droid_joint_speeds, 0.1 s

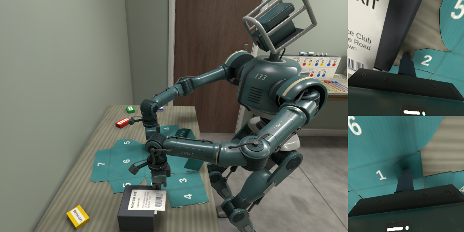R joints 71 6 -72 53 66 -91 49, 569 -42 21, -1 0 -100, -8 -100 0, 0. L joints 72 27 -77 59 69 -89 28, 588 233 13, 1 9 -100, -6 -99 -9, 0. Torso joints 349. Base. Camera 682 750 635, -24 -84 -49, -97 26 2

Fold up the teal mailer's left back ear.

[-0.01, -0.01, 0.00, -0.03, -0.01, 0.02, -0.01, 1.00, 0.01, -0.07, 0.00, -0.05, -0.01, -0.01, 0.02, 1.00, -0.001, 0.000, 0.000, 0.00]
